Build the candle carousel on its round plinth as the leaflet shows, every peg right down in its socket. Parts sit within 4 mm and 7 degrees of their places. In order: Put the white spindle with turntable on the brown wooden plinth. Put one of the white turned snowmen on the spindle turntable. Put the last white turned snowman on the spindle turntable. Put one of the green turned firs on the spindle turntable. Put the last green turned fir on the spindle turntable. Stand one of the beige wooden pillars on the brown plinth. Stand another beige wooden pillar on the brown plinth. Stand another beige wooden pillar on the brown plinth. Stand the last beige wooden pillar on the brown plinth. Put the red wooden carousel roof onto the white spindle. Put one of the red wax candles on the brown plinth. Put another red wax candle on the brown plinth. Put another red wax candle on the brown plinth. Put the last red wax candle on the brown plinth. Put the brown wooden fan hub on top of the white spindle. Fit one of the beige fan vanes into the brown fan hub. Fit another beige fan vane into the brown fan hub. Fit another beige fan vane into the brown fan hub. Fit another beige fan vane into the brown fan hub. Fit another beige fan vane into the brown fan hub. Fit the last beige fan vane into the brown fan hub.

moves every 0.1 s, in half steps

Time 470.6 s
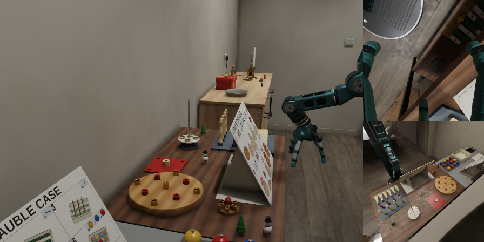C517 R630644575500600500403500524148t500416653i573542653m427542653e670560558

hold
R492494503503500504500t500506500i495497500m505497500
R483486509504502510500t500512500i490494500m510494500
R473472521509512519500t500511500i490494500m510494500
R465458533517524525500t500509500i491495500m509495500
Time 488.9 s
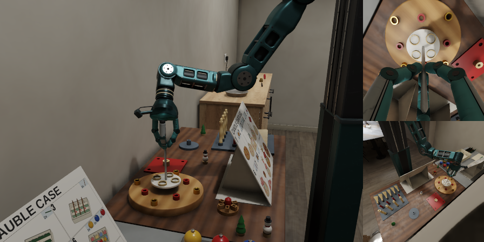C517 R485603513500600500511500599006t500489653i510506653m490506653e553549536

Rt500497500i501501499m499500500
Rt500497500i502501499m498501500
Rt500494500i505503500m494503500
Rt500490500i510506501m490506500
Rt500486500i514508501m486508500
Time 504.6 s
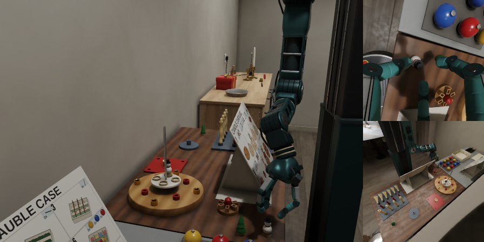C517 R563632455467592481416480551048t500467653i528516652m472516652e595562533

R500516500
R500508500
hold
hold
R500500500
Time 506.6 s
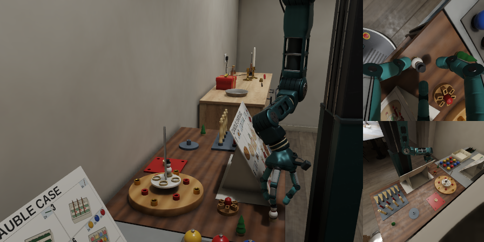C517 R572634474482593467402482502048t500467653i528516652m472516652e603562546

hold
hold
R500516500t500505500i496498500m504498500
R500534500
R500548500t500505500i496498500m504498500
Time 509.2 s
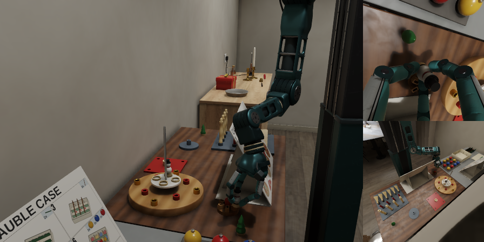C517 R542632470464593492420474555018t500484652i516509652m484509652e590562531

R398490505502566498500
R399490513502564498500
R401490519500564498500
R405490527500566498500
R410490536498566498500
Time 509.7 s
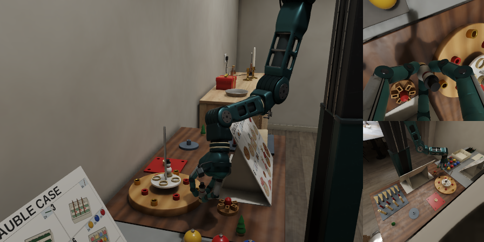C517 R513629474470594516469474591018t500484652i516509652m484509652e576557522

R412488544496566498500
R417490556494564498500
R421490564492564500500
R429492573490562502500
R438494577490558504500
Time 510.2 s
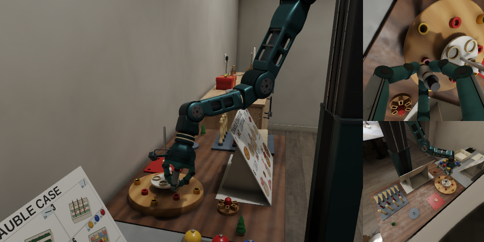C517 R492627489484596524524480595018t500484652i516509652m484509652e563552522

R454496574490548504500
R467496562492538504500
R480498545494526504500
R489498531498516504500
R495498516500508504500
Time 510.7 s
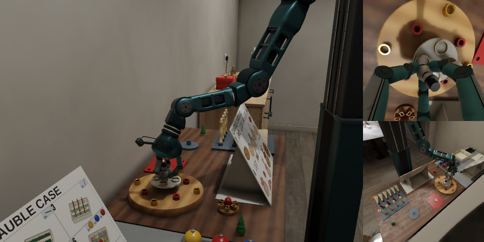C517 R484626503488597522553488584018t500484652i516509652m484509652e561553527

R498500508500504502500
hold
hold
hold
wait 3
R498504500504500502500
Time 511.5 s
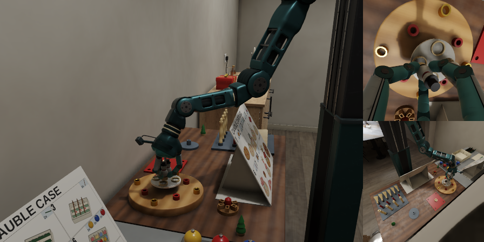C517 R484626504487597522555488583018t500484652i516509652m484509652e561553527

R496508500508500504500
R496508498508500504500
R496508498506500502500
R498512498
R498514500
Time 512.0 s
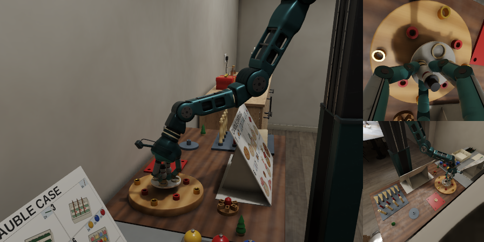C517 R483629504486595528555484582018t500484652i516509652m484509652e560552525

R498514502
R494512502
hold
hold
hold
Rt500507497i490495495m510494495
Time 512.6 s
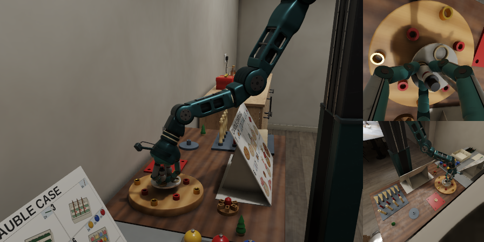C517 R482631504486595527555485582018t500484652i516509652m484509652e558551525

Rt500502499i496498499m503498499
Rt500499500i501500500m499500500
Rt500499500i501501500m499501500
Rt500498500i501501500m498501500
Rt500498500i502501500m498501500
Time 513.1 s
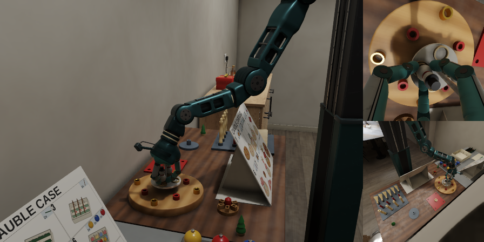C517 R482631504486595527555485582022t500482652i518510652m483510652e558551525

Rt500493500i505503500m495503500
Rt500491500i506503500m492505500
hold
Rm497502500
hold
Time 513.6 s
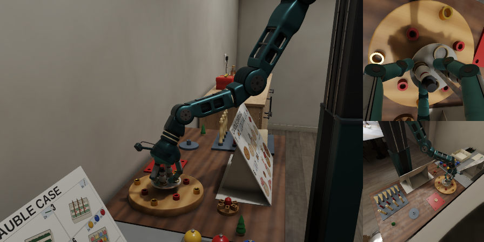C517 R482631504486595527555485582039t500473652i524514653m475515652e558551525

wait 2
R500498500
R500494500m501500501
R500482500
R500470500
R500456500
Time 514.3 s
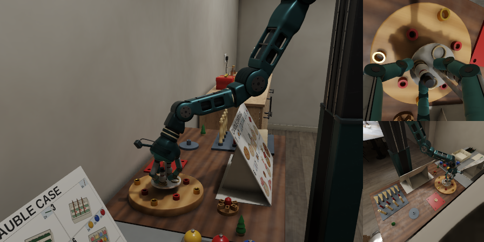C517 R482629504486595527555485582039t500472652i524514653m476514653e560552526

R504448498500498500500
R515450475498488506500
R532462452498474510500
R553478435500460510500
R573490426502452508500
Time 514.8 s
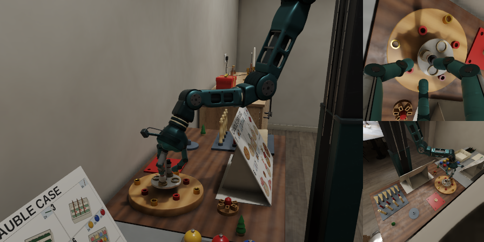C517 R488617496476594523541488590039t500472652i524514653m476514653e569556526

R585500430504448506500
R589506436504446502500
R591512440504444500500
R593516443504444500500
R596518447504442502500
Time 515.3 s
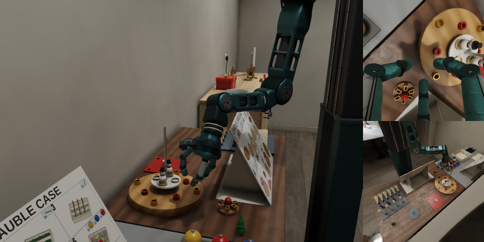C517 R511619479464593512495485599039t500472652i524514653m476514653e584560529

R596520447502440502500
R594518447500440502500
R590518448498440502500
R582518448494442504500
R574520450492446504500
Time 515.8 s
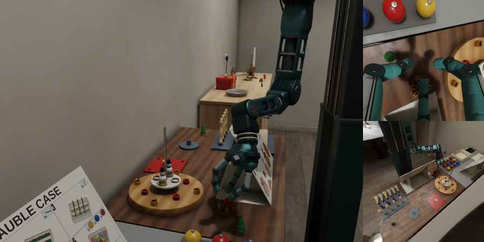C517 R534623465459591491446483582039t500472652i524514653m476514653e592562533

R558526457492458504500
R540532466492470502500
R521530479494482500500
R508522492496492500500
R500514498
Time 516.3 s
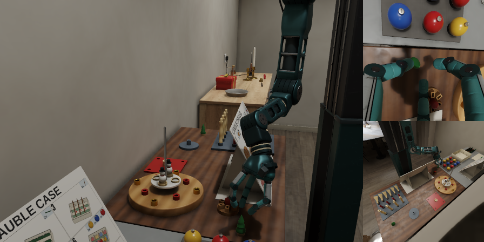C517 R544629457461589477428485568039t500472652i524514653m476514653e593562534

R500508500
hold
hold
R500514500t500502500i497499500m503498500
R500526500t500504500i496497500m505497500
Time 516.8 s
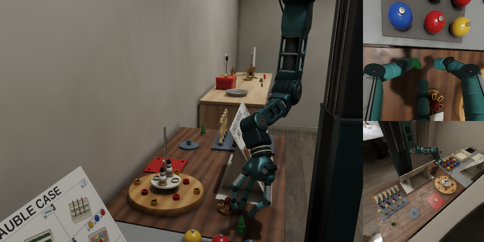C517 R544632457461589476428486568038t500473652i524514653m476514653e593562533

R500538502t500504500
R498542500t500504500i495497500m505497500
R498536500t500504500i495497500m505497500
R498524500t500504501m505497500
R500512502t500504501i495497500m505497500
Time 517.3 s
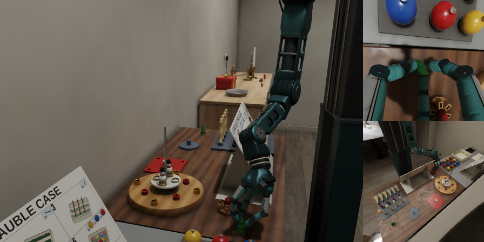C517 R544641457461589477428486568023t500479652i517510653m484509653e591562531

Rt500505500i495497500m505497500
Rt500506500i495497500m505497500
R500500500t500506499i495497499m506497499
Rt500503498i496498497m505497497
Rt500506496i491495494m509495494
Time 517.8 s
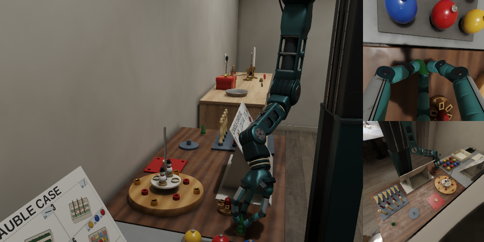C517 R544641457461589477428486568014t500484653i513508653m488507654e591562531

Rt500509495i488493493m512493492
R500498500i489494494
R500484500m511494494
R498466502502502500500i490494495
R488442511504510500500
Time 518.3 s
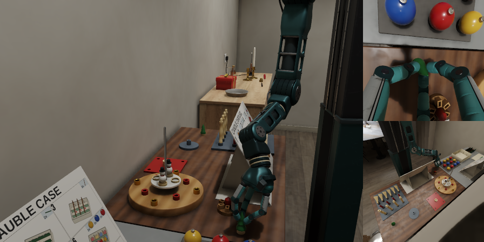C517 R543639457461589477428486568012t500484652i512507652m489507652e592562532

R475428523506520498500
R452430542508538498500
R433446559510554496500t500510496i488493494m512493493
R423466570508562494500
R419482574506566494500
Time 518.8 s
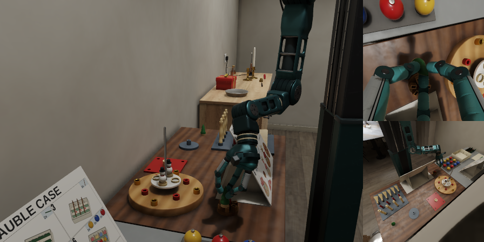C517 R531623470460591497456483588012t500484652i512507652m489507652e592562534

R418492578504568496500
R418494580500568496500
R420494584498566498500
R422492586498564500500
R426492586496560500500
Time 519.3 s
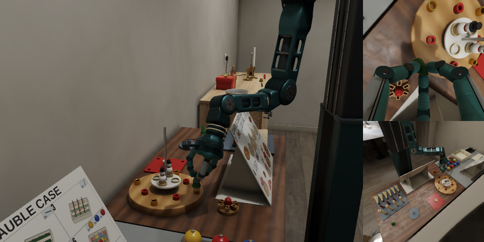C517 R510621491468593519512484598012t500484652i512507652m489507652e586561533

R430492581494556502500
R439494571496546502500
R453496556498536502500
R466498540498524504500
R479502525498514504500
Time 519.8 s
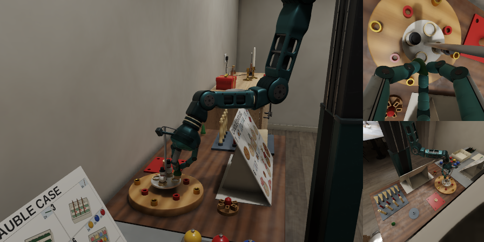C517 R496620507476594525546488588012t500484652i512507652m489507652e579560533

R489502513500508502500
hold
hold
R500500500
hold
hold
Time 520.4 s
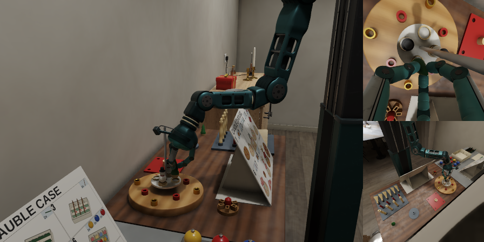C517 R494620510476594526551489585012t500484652i512507652m489507652e579560533

R500504502506500498500
R500510502510500496500
R500512502510500496500
R500512502
R500512500
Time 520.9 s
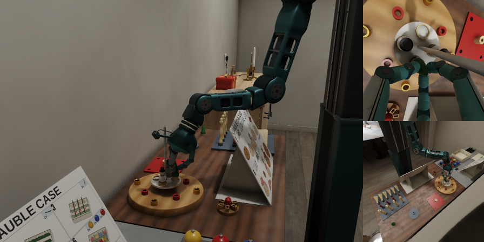C517 R494622510479592532550483585012t500484652i512507652m489507652e577559531

R500514500
R500512500
R500512498
hold
hold
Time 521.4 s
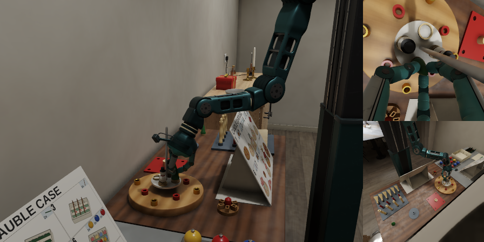C517 R494625510478592532550483585012t500484652i512507652m489507652e576559531

hold
hold
Rt500507496i491495495m509495495
Rt500502499i497498499m503498499
Rt500499500i501500500m499500500
Rt500499500i501501500m499501500
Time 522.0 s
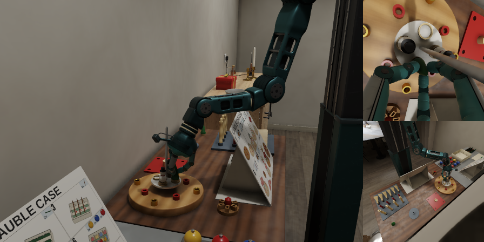C517 R494625510478592532550483585014t500483653i513508653m488507653e576559531

Rt500498500i501501500m498501500
Rt500498500i502501500m498501500
Rt500494500i505503500m494504500
Rt500490500i510506500m490506500
Rt500492500
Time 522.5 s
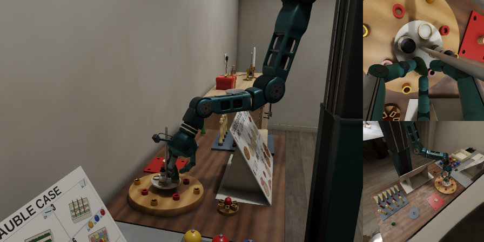C517 R494625510479592532550483585031t500475653i520512652m480511653e576559531

hold
Rm497502500
hold
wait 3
R500498500
R500494500
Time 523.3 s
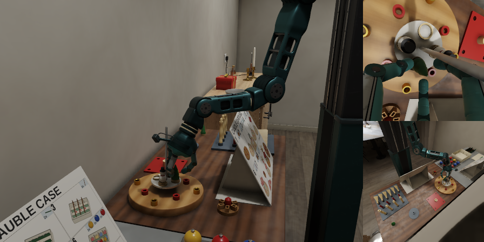C517 R494625510478592532550483585039t500472653i524514653m476514653e576559531

R500480500
R500466500
R500448500
R500432502
R504412510500502500500
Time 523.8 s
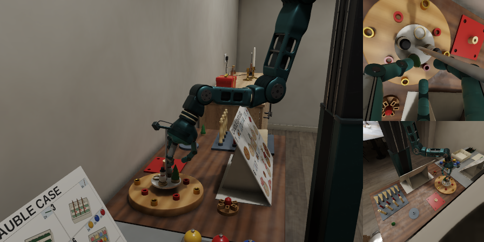C517 R494612510478592531550483585039t500472653i524514653m476514653e577559532

R509400520502504500500
R518396533504508498500
R524400549504510494500
R527414569506514490500
R528434587509518484500
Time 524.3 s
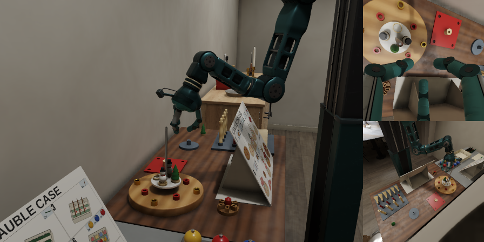C517 R499590520483592534555480581039t500472653i524514653m476514653e577559533

R521460603511520477500
R511480614511520471500
R504500618509518470500
R498510620507516470500
R498516620503514470500
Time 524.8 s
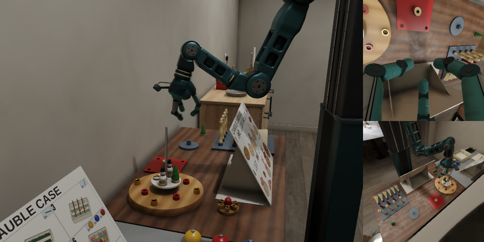C517 R503585552513590542560459569039t500472653i524514653m476514653e567556539

R498516618499512474500
R500518618497510478500
R502516620495508480500
R506514620493506484500
R510512618492504490500
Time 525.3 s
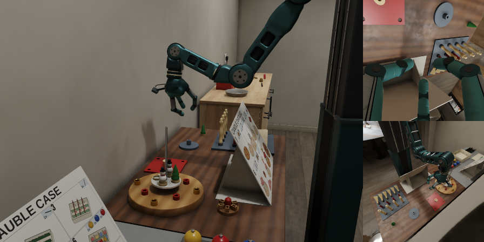C517 R504590583533587536557452566039t500472653i524514653m476514653e556550553

R514508617490504494500
R518506617490504498500
R522502617492504502500
R526500617494502506500
R528496617494502510500
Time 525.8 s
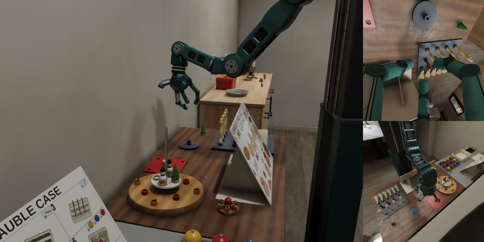C517 R509591613533590527560458568039t500472653i524514653m476514653e553543570

R532496615497502512500
R533492613499502514500
R535490612503500516500
R537486612505500520500
R541486610509500520500
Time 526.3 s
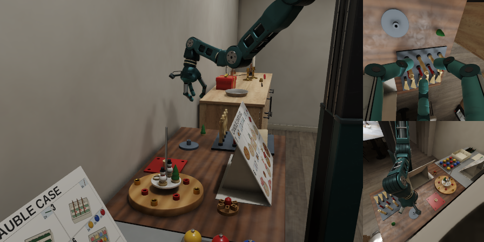C517 R517589642520594527566467567039t500472653i524514653m476514653e558537586

R543484610513502521500
R543484608515500521500
R541488604517500521500
R539494596519500519500
R532508579517500515500
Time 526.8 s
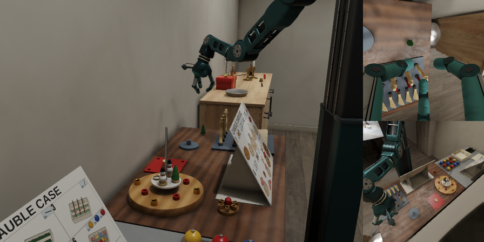C517 R526586667505592539571470563039t500472653i524514653m476514653e568532598

R523520561515500511500
R514528535510500508500
R507528514
R500518502
R500506500
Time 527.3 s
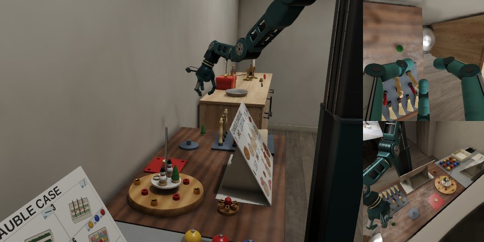C517 R530592676499589545573470561039t500472653i524514653m476514653e571530601

hold
hold
hold
R500506500e500508498
R500518498e500520498
R500532498e500534498
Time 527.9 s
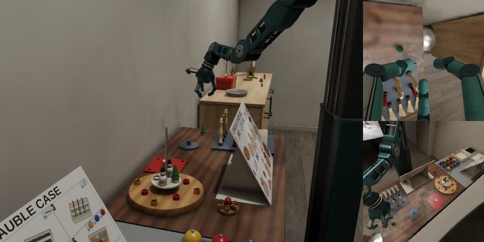C517 R530594676499589545573470561039t500472653i524514653m476514653e571532601

R498542500e500542500
R498554500e500546500
R500558500e500546500
R500552500e500546500
R500546502e500546500
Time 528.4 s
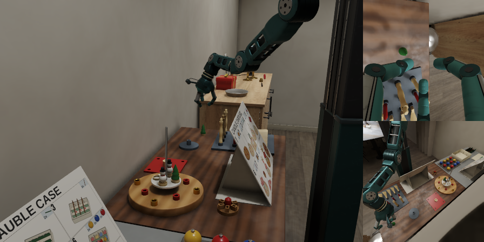C517 R530607676499589545573470561039t500472653i524514653m476514653e571543601

R500544500e500548500
R500548500e500548498
R500546500e500548498
R500546500e500548498
R500544500e500548498
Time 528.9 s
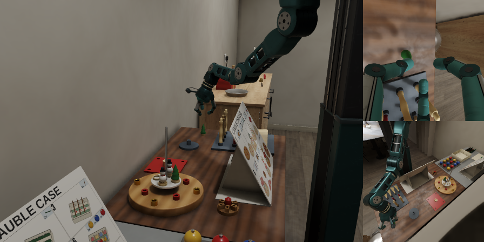C517 R530620676499589545573470561039t500472653i524514653m476514653e571556601

R500548500e500548500
R500548500e500548500
R500544500e500548498
R500534500e500548498
R500522500e500534498
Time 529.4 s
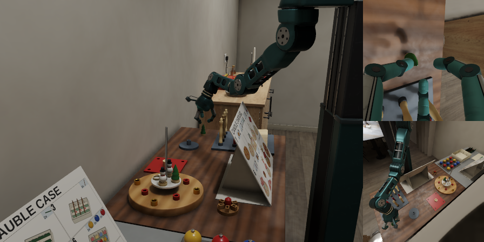C517 R530630676499589545573470561039t500472653i524514653m476514653e571568601

hold
hold
R500502500t500501500i499500500m501499500
R500514498t500505500i495497500m505497500
R500526498
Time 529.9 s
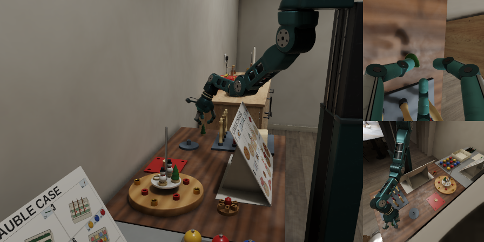C517 R530633676499589545573470561034t500475653i522513653m478513653e571570601

R498538498t500505500i495497500m505497500
R498540500502502500500t500505500i495497500m505497500
R498534500t500505500i495497500m505497500
R500526498t500505500i495497500m505497500
Rt500505500i495497500m505497500
